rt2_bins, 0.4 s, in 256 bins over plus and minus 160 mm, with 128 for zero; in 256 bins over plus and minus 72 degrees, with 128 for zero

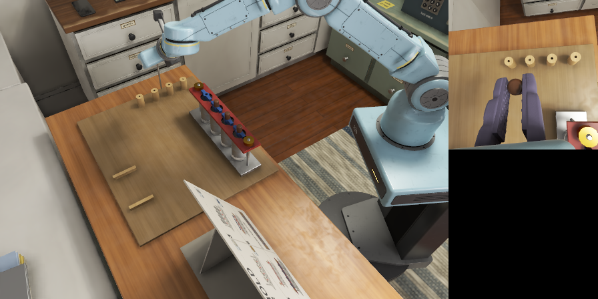R 776 -198 1087, 43 -61 -67, -82 -58 0, 14. Camera 640 693 1703, -4 -64 -76, -100 7 -2

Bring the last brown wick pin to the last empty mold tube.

0 79 152 143 128 127 98 226
